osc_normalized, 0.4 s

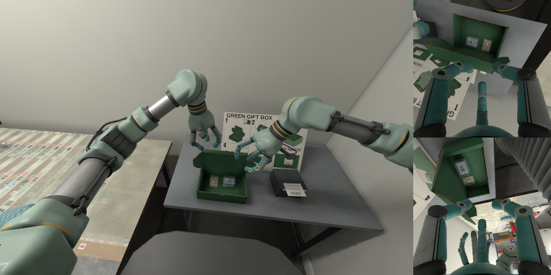R 472 -96 260, -1 47 -88, -72 60 33, 43, tips 0 -30 146, 25 15 147, -25 15 147. L 535 46 273, 0 -21 -98, -66 74 -16, 43, tips 0 29 146, 26 -15 147, -26 -15 147. Base. Head 6 41. Camera 111 7 681, 74 8 -66, 10 -99 0

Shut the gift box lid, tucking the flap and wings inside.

[0.132, -0.072, 0.066, 0.014, -0.112, 0.682, 0.39, 0.000, 0.000, 0.000, 0.000, 0.000, 0.000, 0.000, 0.000, 0.000, 0.057, 0.075, -0.035, -0.135, 0.125, -0.418, 0.39, 0.000, 0.000, 0.000, 0.000, 0.000, 0.000, 0.000, 0.000, 0.000, 0.000, 0.000, 0.000, 0.000, 0.000]
